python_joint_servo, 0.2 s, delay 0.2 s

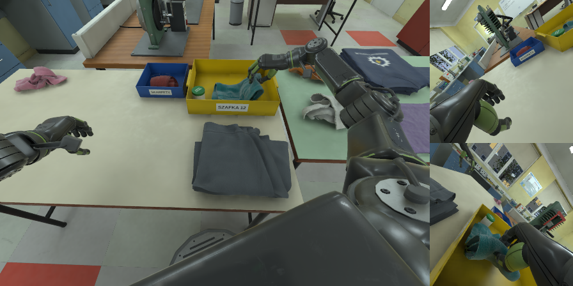R joints 62 55 -47 48 125 -72 -83, 592 -406 105, 30 31 -90, 45 79 42, 9, tips 14 37 123, 21 61 125, 4 62 125, -12 57 122, -27 58 110. L joints 82 66 -86 127 40 -60 65, 493 209 124, 25 -5 -97, -95 17 -26, 40, tips 15 -19 124, 21 -74 126, 4 -74 125, -13 -75 122, -27 -76 109. Torso joints 335. Base. Head -22 54. Camera 90 -28 514, 54 -22 -81, -37 -93 0
right.servo_j([1.075, 0.962, -0.824, 0.846, 2.186, -1.259, -1.444])
right.gripper.move(0.009)
right.move_thumb(0.014, 0.037, 0.123)
right.move_index(0.021, 0.061, 0.125)
right.move_middle(0.004, 0.062, 0.125)
right.move_ring(-0.012, 0.057, 0.122)
right.move_little(-0.027, 0.058, 0.110)
left.servo_j([1.426, 1.143, -1.505, 2.218, 0.691, -1.042, 1.128])
left.gripper.move(0.040)
left.move_thumb(0.015, -0.019, 0.124)
left.move_index(0.021, -0.074, 0.126)
left.move_middle(0.004, -0.074, 0.125)
left.move_ring(-0.013, -0.075, 0.122)
left.move_little(-0.027, -0.076, 0.109)
torso.move(0.335)
base.move(0.000, 0.000, 0.000)
head.move(-0.383, 0.943)

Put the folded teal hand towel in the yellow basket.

right.servo_j([1.055, 0.949, -0.821, 0.784, 2.176, -1.285, -1.495])
right.gripper.move(0.000)
right.move_thumb(0.017, 0.053, 0.117)
right.move_index(0.020, 0.052, 0.122)
right.move_middle(0.004, 0.057, 0.123)
right.move_ring(-0.013, 0.056, 0.122)
left.gripper.move(0.041)
left.move_middle(0.004, -0.075, 0.125)
left.move_little(-0.027, -0.077, 0.109)
head.move(-0.380, 0.942)
